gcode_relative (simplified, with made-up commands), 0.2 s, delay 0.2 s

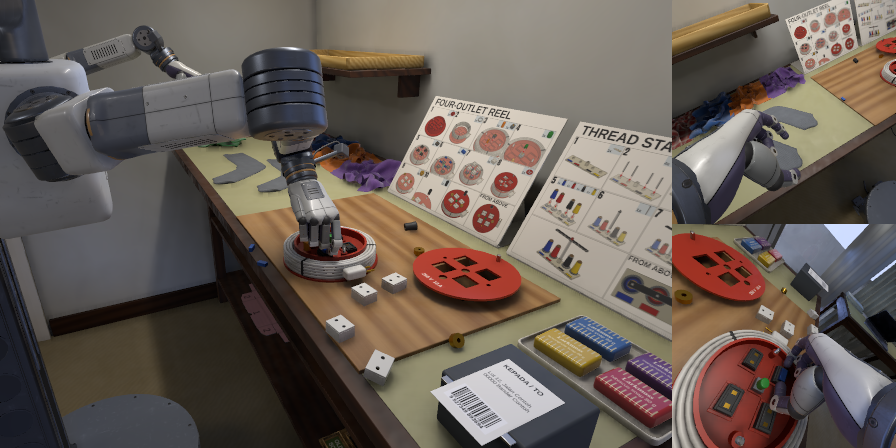R 456 -303 843, 0 -4 -100, -9 -100 4, 15, tips 18 26 107, 18 66 109, 7 45 65, -10 41 58, -21 41 52. L 422 360 1030, -10 -36 -93, -97 23 2, 27, tips 15 -14 124, 21 -77 125, 6 -34 76, -9 -32 67, -20 -34 61. Base. Camera 69 -959 1225, 49 78 -39, 85 -53 0

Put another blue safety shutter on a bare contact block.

T1 G91 G1 X7.0 Y17.6 Z12.1 A0.1 B-0.1 C4.9 S12.7
T1 M100 (middle) 0.0 0.3 1.2
T1 M100 (little) -0.2 -0.9 1.1
T2 G91 G1 X0.0 Y0.0 Z0.0 A0.0 B0.0 C0.0 S26.9
